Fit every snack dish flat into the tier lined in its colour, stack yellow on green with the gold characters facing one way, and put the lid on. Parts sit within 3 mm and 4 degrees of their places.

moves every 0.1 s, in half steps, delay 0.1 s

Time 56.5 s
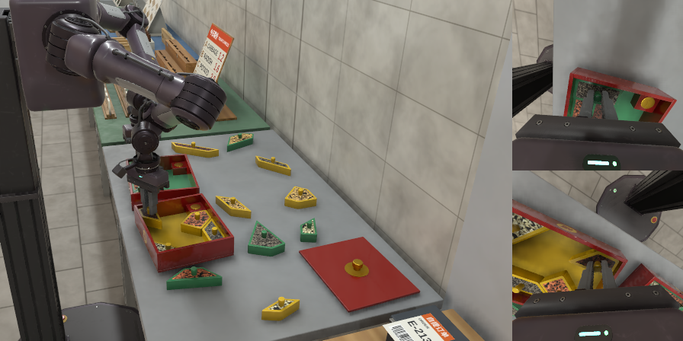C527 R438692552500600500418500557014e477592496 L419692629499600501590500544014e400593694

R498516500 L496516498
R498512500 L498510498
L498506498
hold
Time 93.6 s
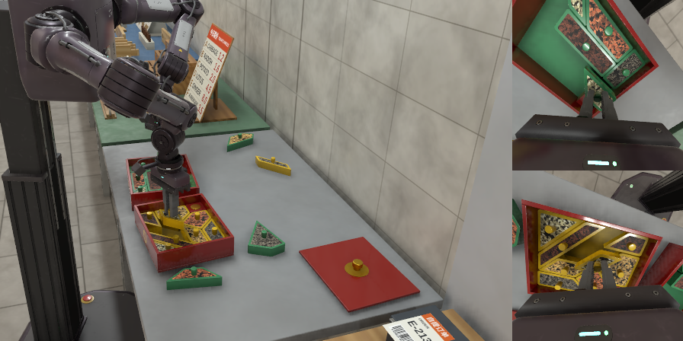C527 R454688543500600500431500572013e447581479 L436685629500600500416500555014e447583695

R498516500 L498520500
R496516500 L498520500
R496516502 L498520500
R498516502 L498520502
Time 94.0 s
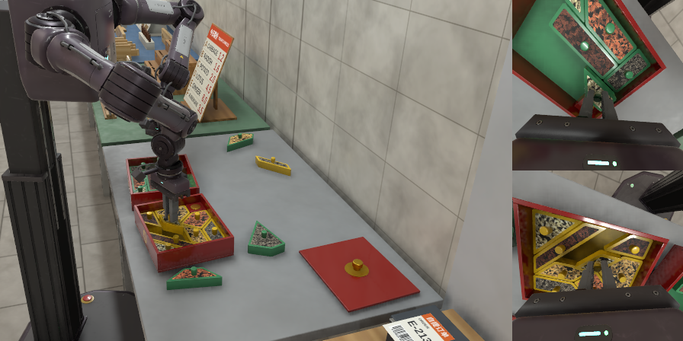C527 R453692543500600500431500572013e447583480 L436690629500600500416500555014e447586695

R498514502 L496520502
R496514502 L496520500
R496512500500498500500 L498516500
R498508500 L498512500
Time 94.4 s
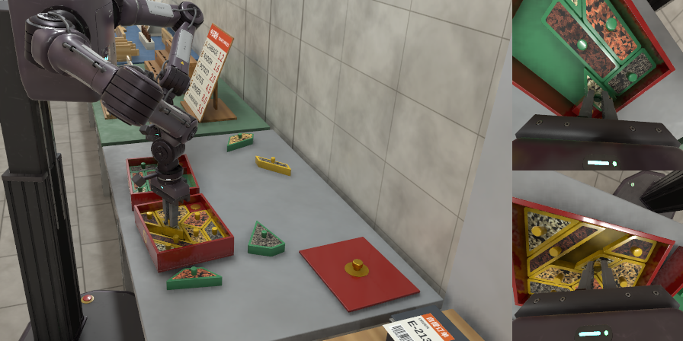C527 R453695543500600500431500572013e448585481 L435695630500600500416500555014e447588694

R500504500
hold
hold
R498502500500500500510 L498500500500500500510
R498502500500500500509 L498500500500500500508
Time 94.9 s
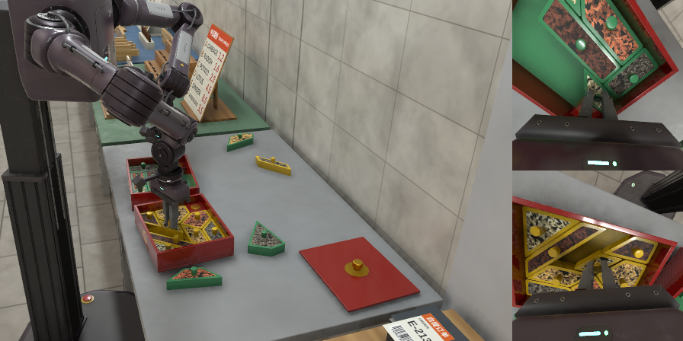C527 R453696543500600500430500571013e448586481 L435696630500600500416500555014e447589694

hold
hold
hold
hold
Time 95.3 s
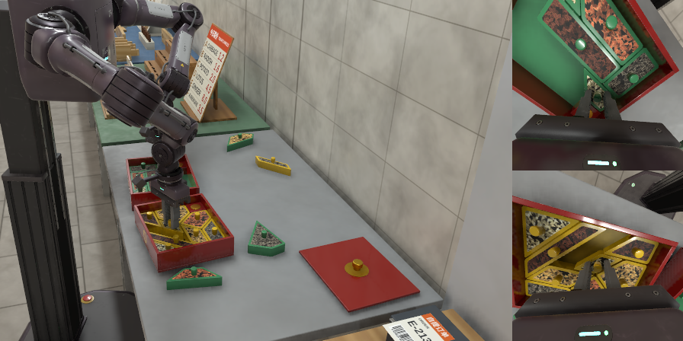C527 R453696543499600500430500571022e448586481 L435696630500600500416500555022e447589694

R498496500 L498496500
R498480500e502488502 L498482500
R500464500e502476496 L500464500
R502454500e499472492 L502454504
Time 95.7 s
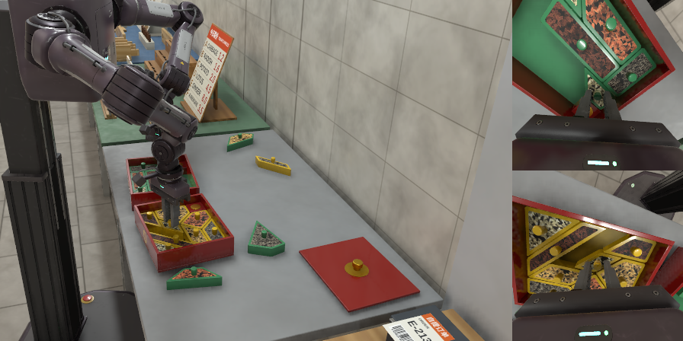C527 R454693543500600500430500571022e448585481 L435693630500600500416500555022e446588695

R508452497500500500513 L508452513502496500514
R526466497500496500500 L524466533500486500500
R544484497500492500500 L541484556500478500500
R558494495500490500500 L557494574500472500500
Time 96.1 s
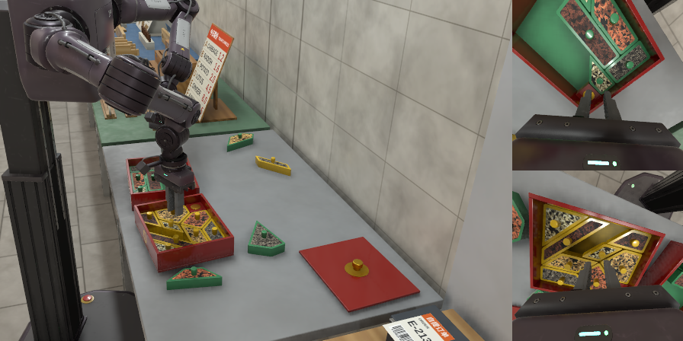C527 R458685543500600500429500570022e447580479 L440685635500600500413500548022e443582700

R568494494500488500500 L567496585500466500500
R572496493500488500500 L567496587500464500500e444478533
R570496492500488498500 L567496587500466500500
R570496492500488498500e519488520 L569496586502466498500
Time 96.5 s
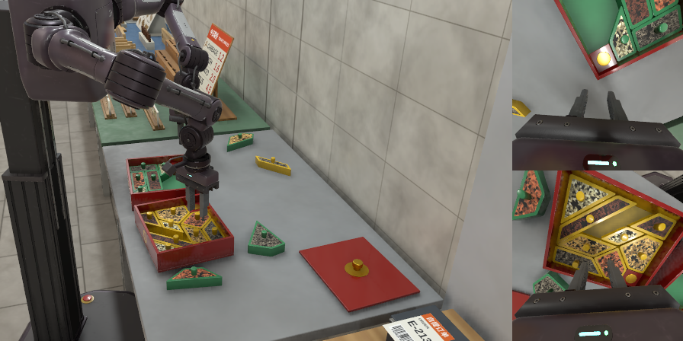C527 R473685541499600500423500563035e449578482 L454684654500600500403500525036e428577710

R570498492500488500500e521492526 L567498585502466498500
R571498491500488500500e521494528 L567498585500466500500
R571500491500490500500e522498530 L569498586500466500500
R571500491500490498500e522500532 L569500586502466500500e509498495
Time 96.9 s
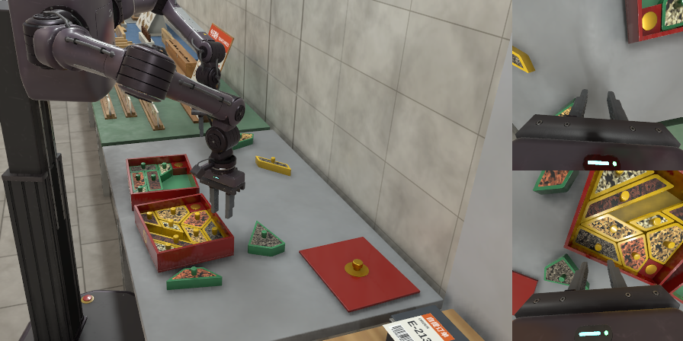C527 R489684540500600500417500556035e453576487 L470684673500600500400500499036e422575713

R570500492500488498500e522498536 L567500587502464500500e525494489
R570500492500488500500 L569500584502466498500
R565504490500488500500 L564504581500468498500
R559504491500490498500 L557502572500470500500
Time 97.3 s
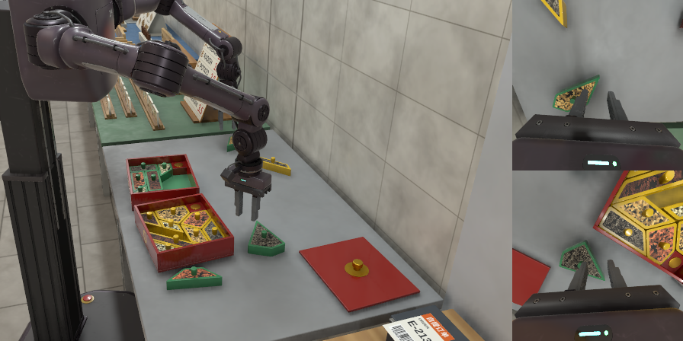C527 R506685538499600500412499548035e458576494 L485685692500600500404500472036e425575712

R549504492500492498500 L546502561502474500500
R532504494 L531502539502484498500
R516502496502498500500 L515500520502492498500
R503500496 L503498508
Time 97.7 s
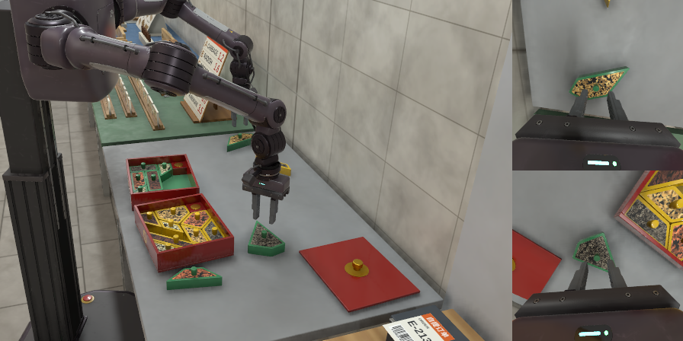C527 R515686537500600500410500544035e462577501 L495686704500600500410500457036e431576709

hold
L498498498500500500500
hold
hold
